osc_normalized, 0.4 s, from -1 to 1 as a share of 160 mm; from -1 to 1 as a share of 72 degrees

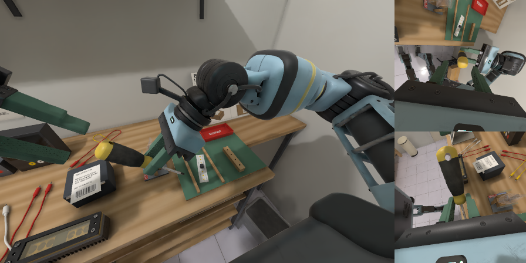R 391 -1 247, 0 71 -71, 100 0 -1, 26. L 393 96 338, 1 -68 -73, 0 -73 68, 55. Base. Head -21 39. Camera 194 -31 471, 72 -28 -63, -36 -93 0

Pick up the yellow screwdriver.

[0.000, 0.000, 0.000, 0.000, 0.000, 0.000, 1.00, -0.008, -0.114, -0.090, 0.008, 0.004, 0.001, -0.01, 0.000, 0.000, 0.000, 0.000, 0.000]
